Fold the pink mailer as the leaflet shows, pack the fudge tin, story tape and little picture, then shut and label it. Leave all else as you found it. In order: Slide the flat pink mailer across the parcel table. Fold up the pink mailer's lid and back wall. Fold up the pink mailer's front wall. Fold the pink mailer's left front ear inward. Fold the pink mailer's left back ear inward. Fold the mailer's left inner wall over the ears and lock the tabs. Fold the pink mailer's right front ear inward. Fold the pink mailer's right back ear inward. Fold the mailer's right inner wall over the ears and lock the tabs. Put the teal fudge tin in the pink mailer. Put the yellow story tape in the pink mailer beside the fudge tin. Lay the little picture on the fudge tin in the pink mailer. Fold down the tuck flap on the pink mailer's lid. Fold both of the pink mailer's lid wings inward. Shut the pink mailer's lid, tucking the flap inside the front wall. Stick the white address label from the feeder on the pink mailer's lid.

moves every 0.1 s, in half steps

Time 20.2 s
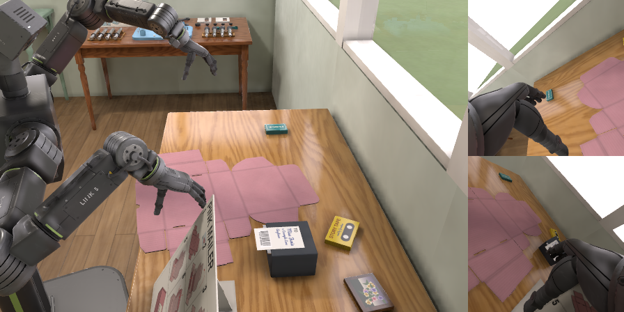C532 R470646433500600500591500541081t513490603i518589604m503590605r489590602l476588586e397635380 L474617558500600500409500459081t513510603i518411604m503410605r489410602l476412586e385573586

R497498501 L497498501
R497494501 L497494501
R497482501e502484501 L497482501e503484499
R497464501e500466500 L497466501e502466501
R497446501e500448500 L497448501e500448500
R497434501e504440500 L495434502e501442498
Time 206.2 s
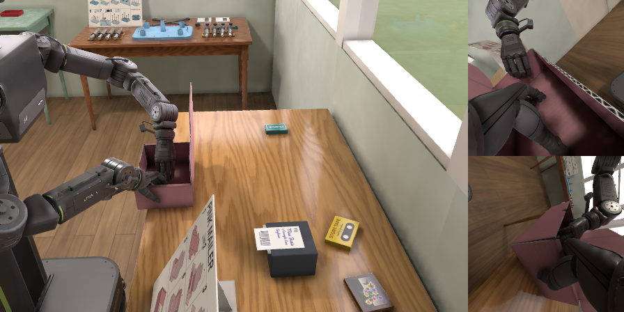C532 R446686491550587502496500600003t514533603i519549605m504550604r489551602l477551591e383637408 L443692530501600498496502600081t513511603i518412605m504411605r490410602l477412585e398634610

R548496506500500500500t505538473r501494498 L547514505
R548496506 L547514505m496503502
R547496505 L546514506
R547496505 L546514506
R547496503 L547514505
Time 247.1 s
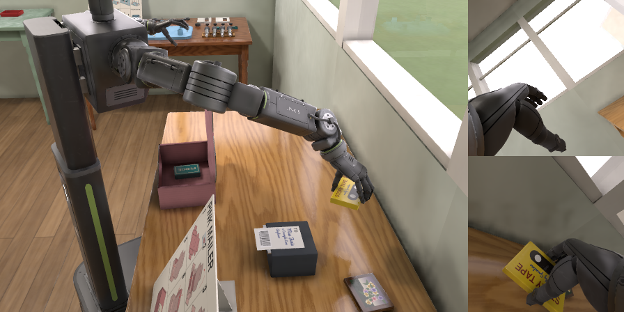C532 R575655461500600500591500458066t513499605i517579607m503576605r490575602l477576591e489582449 L443625696577563492436577492073t512503605i518418605m503418605r490418602l477418589e337611654

R495352497502502501500
R483354494
R468360493e452400508
R441372494e433398505
R419386494e414400503
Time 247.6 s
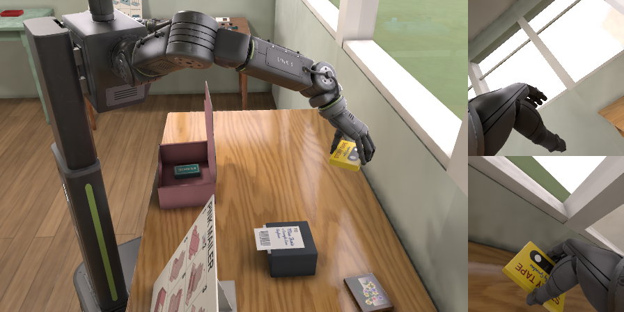C532 R571630461500600500590500457066t513499605i517579607m503576605r490575602l477576591e481558451 L442625696577563492436577492073t512503605i518418605m503418605r490418602l477418589e337611654

R399396493t497515500m501491499
R391400492
R389402491e381444489
R393410491e383476475
R423436494e415498474
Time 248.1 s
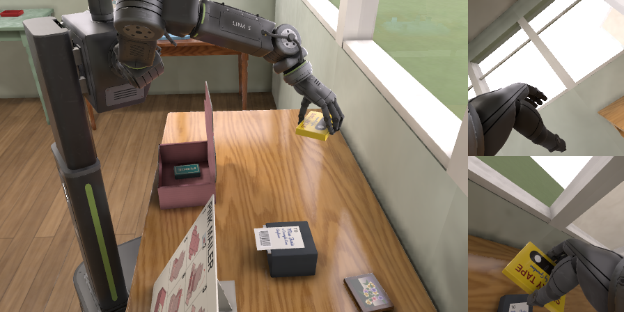C532 R548607460501600500590499457066t512499605i517579607m503575605r490575602l477576591e459543450 L442625696577563492436577492073t512503605i518418605m503418605r490418602l477418589e337611654

Re453508482
hold
hold
hold
R498498499
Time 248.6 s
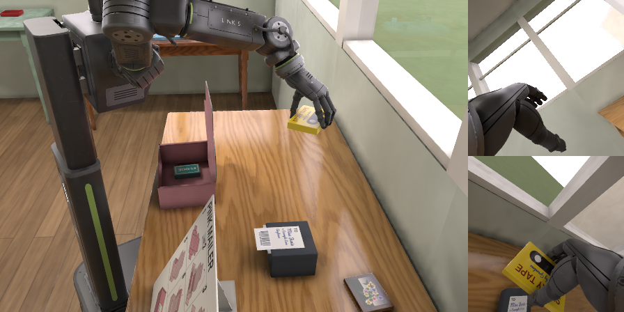C532 R545605460500600500590500457066t512499605i517579607m503576605r490575602l477576591e453544448 L443625696577563492436577492073t512503605i518418605m503418605r490418602l477418589e337611654

B499500497
Rt500515501i499499500 B498501487
B496502472
B494503457
B492504445
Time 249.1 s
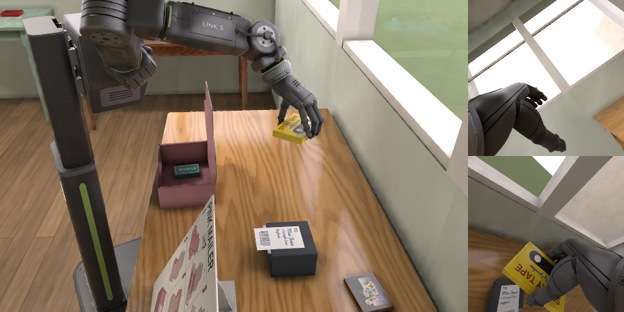C532 R534605446500600500586500449066t512498605i517579607m503575605r490575602l477576591e444544444 L455625691576563485436577498073t512503605i518418605m503418605r490418602l477418589e343611658

B490505436
B489506430
B489506426
B489506425
B489506428
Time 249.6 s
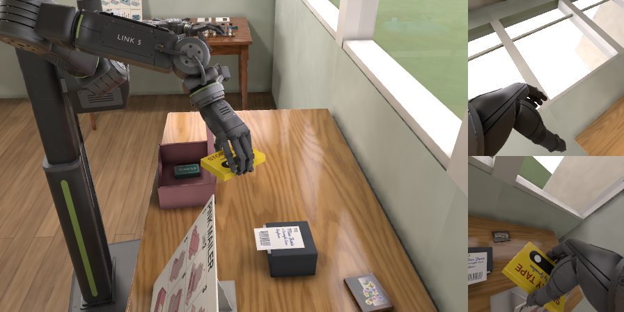C532 R502605416500600500571500430066t512498605i517579607m503575605r490575602l477576591e411544435 L482625674570563468437577513073t512503605i518418605m503418605r490418602l477418589e368611668

B490505435
B492504444
B494503455
B495503468
B497501483
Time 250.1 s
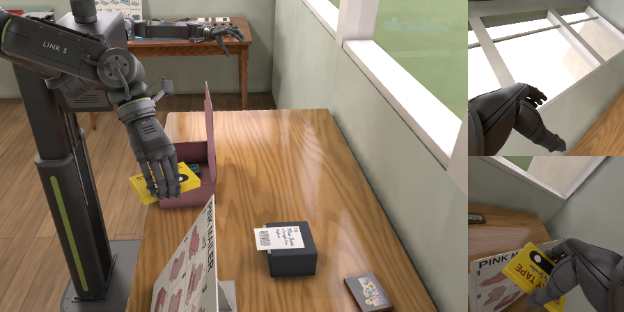C532 R470605398500600500556500417066t512498605i517579607m503575605r490575602l477576591e386544434 L501625654563563455441577525073t512503605i518418605m503418605r490418602l477418589e388611671

hold
hold
hold
hold
hold
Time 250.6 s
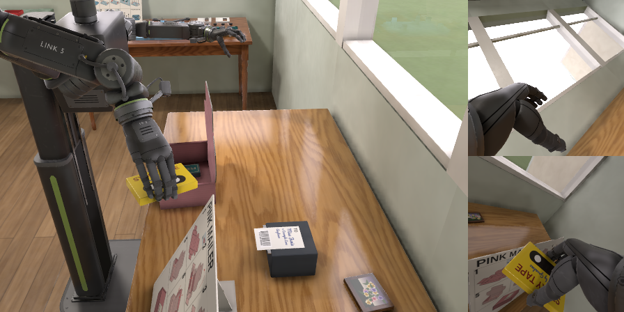C532 R470605398500600500556500417066t512498605i517579607m503575605r490575602l477576591e384544434 L501625654563563455441577525073t512503605i518418605m503418605r490418602l477418589e388611671

R496500505500498500500
R496510522500484500500e481524489
R496522545500468500500e467536486
R495530562500456500500e461538488
R494534568500452500500
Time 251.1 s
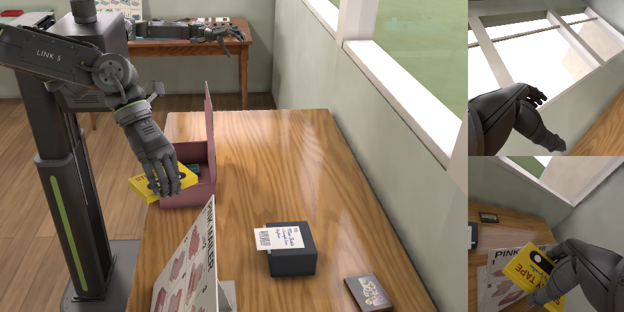C532 R469609405500600500570500428066t512498605i517579607m503575605r490575602l477576591e380548433 L501625654563563455441577525073t512503605i518418605m503418605r490418602l477418589e388611671

R493534570500452500500
R494534573501452498500
R494534573501450498500
R495536571502450501500
R495536571502450501500
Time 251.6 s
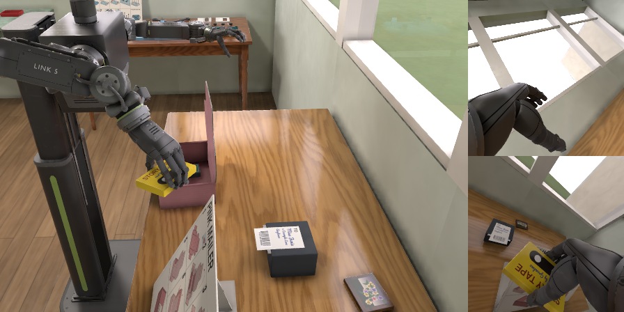C532 R468616420500600500590500457066t512498605i517579607m503575605r490575602l477576591e375553432 L501625654563563454441577525073t512503605i518418605m503418605r490418602l477418589e388611671

R495536571502452501500
R495534571500452500500
R493534570500452500500
R493534570500450500500
R493536570502450501500
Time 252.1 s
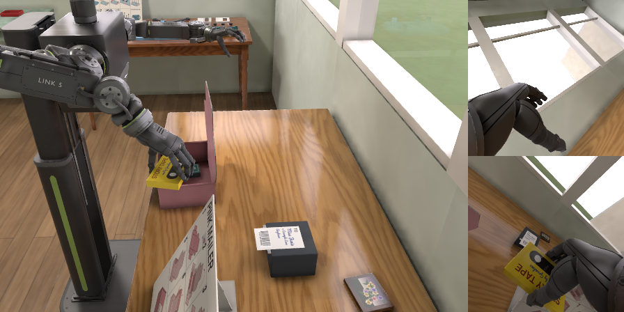C532 R468623435500600500600500491066t512498605i517579607m503575605r490575602l477576591e373557430 L501625654563563454441577525073t512503605i518418605m503418605r490418602l477418589e388611671

R495534571502450501500i501499500r499496500
R495534571502452501500
R496534569501452498500
R495536571501452498500e522516482
R495536571500450500500e530518479
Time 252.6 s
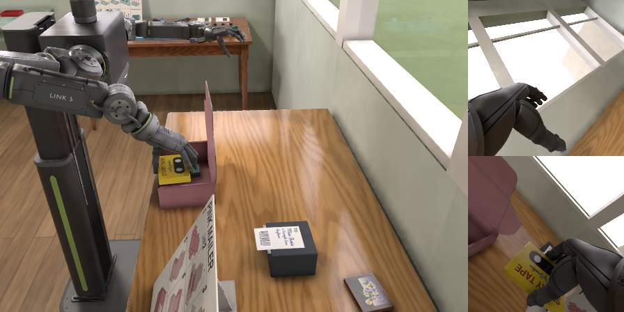C532 R467631450500600500596500526066t512498605i518579607m503575605r489575602l477576591e376562427 L501625654563563455441577525073t512503605i518418605m503418605r490418602l477418589e388611671

R495536571502450501500
R496534569502452501500
R493534570502452501500
R493534570500452500500
R493536570500450500500
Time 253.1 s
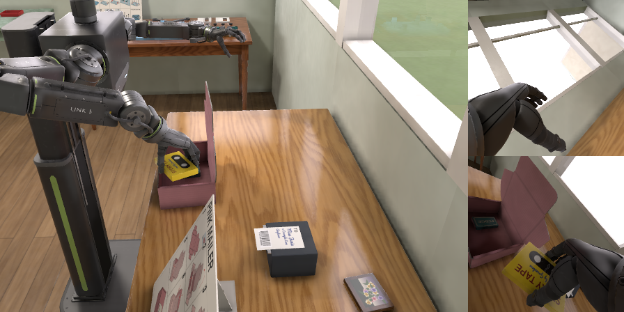C532 R466639464500600500581500558066t512498605i518579607m503575605r489575602l477576591e384568422 L501625654563563455441577525073t512503605i518418605m503418605r490418602l477418589e388611671

R495536571500450500500
R495534571500450500500
R495534571501452498500
R493534570501452498500
R493534570502452501500
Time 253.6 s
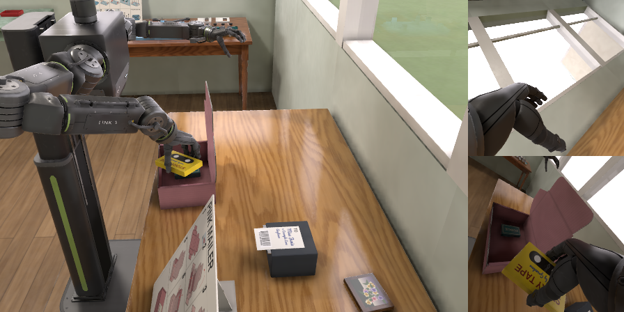C532 R465645478500600500558500581066t512498605i518579607m503575605r489575602l477576591e397577417 L501625654563563455441577525073t512503605i518418605m503418605r490418602l477418589e388611671

R493534570500452500500
R495534571500452500500i499500500r501496500
R495534571500450500500
R495534571500450500500
R493534570500450500500
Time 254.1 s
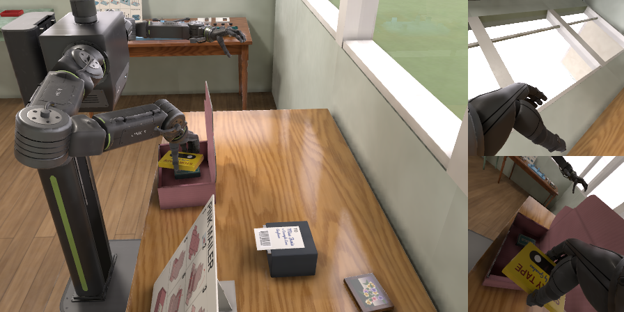C532 R465653493500600500526501597066t512498605i517579607m503575605r489575602l477576591e413592416 L501625654563563455441577525073t512503605i518418605m503418605r490418602l477418589e388611671

R493536570500452500500
R493540570503452499500
R493556565503456499500
R495572557501460498500
R496588540500472500500
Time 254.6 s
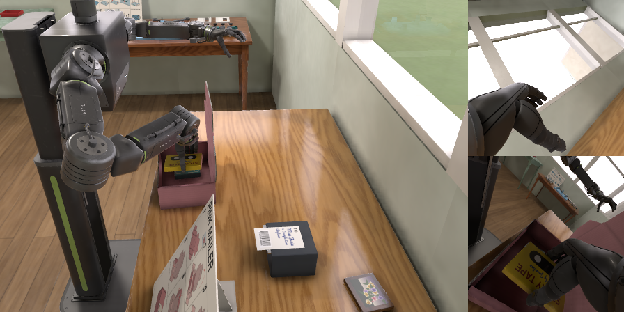C532 R464665508500600500490500600066t512498605i517579607m503575605r489575602l477576591e429609422 L501625654563563455441577525073t512503605i518418605m503418605r490418602l477418589e388611671

R496596522500484500500e529550527
R496598509e513540519
R496596503
R496582498
R498566499
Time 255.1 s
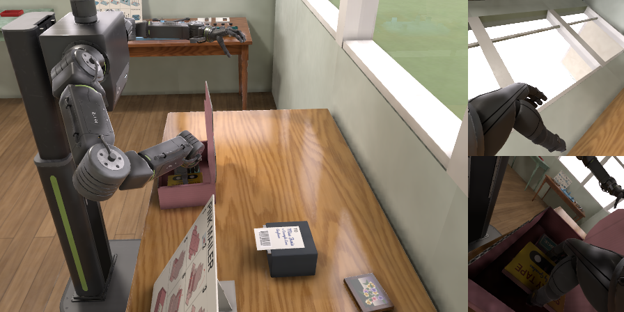C532 R463685510500600500486500599066t512498605i517579607m503575605r489575602l477576591e433619427 L501625654563563455441577525073t512503605i518418605m503418605r490418602l477418589e388611671

R499548497
R498538499
R498524499
hold
hold
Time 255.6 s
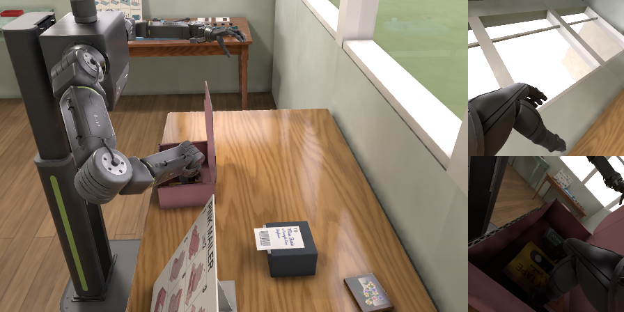C532 R463691510500600500486500599066t512498605i517579607m503575605r489575602l477576591e432623428 L501625654563563454441577525073t512503605i518418605m503418605r490418602l477418589e388611671

Rt498515501
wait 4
R499498497
hold
hold
R499500497
hold
hold
hold
Rt499507501m500496500r500498500l500501500
Rt501500500m500499500r500499500l500501500
Rt500499500i500501500m500501500r500501500
Rt500499500i500502499m500502500r500502500l500501499
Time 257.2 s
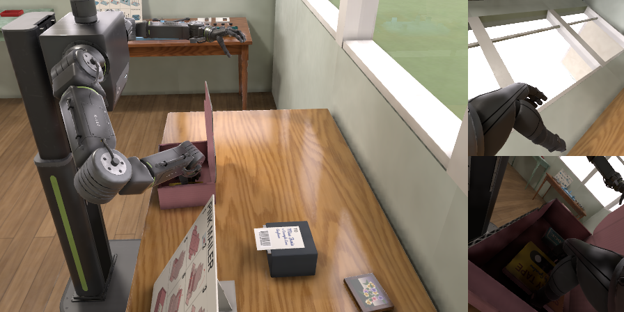C532 R464691510500600500486500599069t513496604i517580607m503576606r489576602l477576591e432622428 L501625654563563454441577525073t512503605i518418605m503418605r490418602l477418589e388611671

Rt499499500i500503499m500503500r500503500l500502499
Rt500498500i500504499m500503500r500503500l500504499
Rt500496499i500511496m500509500r500509500l500507497
Rt500495499i501515494m500510500r500511500l499510495
Rt500497499i501509496r500508500l499508496
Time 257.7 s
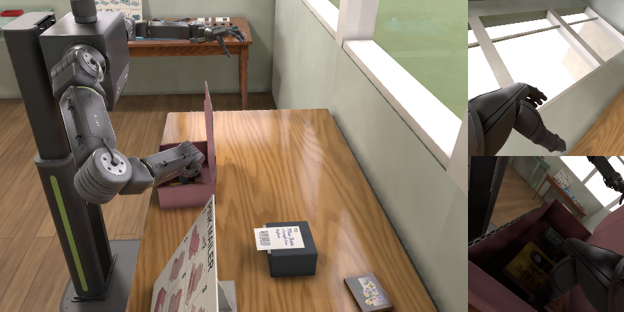C532 R464691510500600500486500599081t512491604i517588604m503586606r489586602l477583588e432622428 L501625654563563454441577525073t512503605i518418605m503418605r490418602l477418589e388611671

Ri501504499r500504500
Ri501500500
Ri500499500
Ri500498501
hold
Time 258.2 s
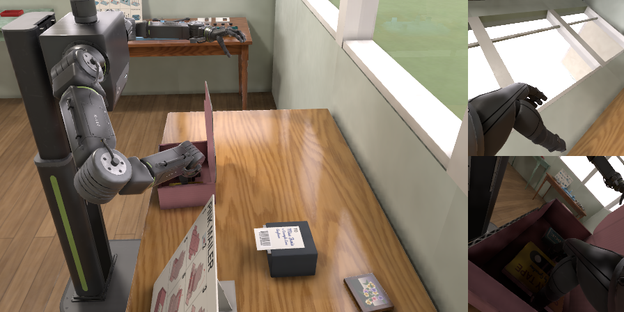C532 R464691510500600500486500599081t512491603i518588604m503588606r489589602l476587586e432622428 L501625654563563454441577525073t512503605i518418605m503418605r490418602l477418589e388611671

R498490499
R498472499
R498448499
R498426499
R496406498
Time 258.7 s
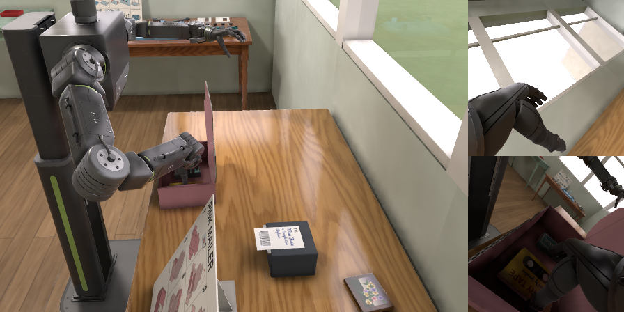C532 R463683510500600500486500599081t512491603i518588605m503588606r489589602l476587586e432620427 L501625654563563454441577525073t512503605i518418605m503418605r490418602l477418589e388611671

R490386497
R470380494
R441386489
R434412490
R451448492
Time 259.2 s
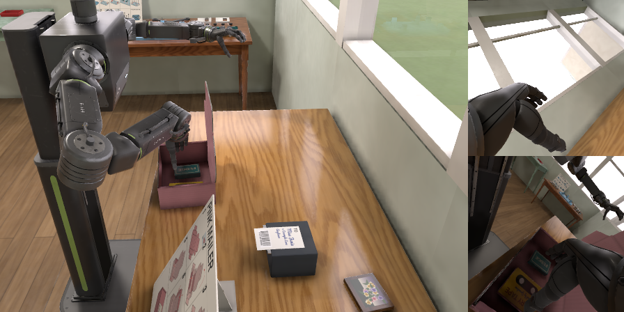C532 R455660508501600500486500599081t512491603i518588605m503588606r489589602l476587586e428608421 L501625654563563454441577525073t512503605i518418605m503418605r490418602l477418589e388611671

R475478497
hold
hold
hold
hold
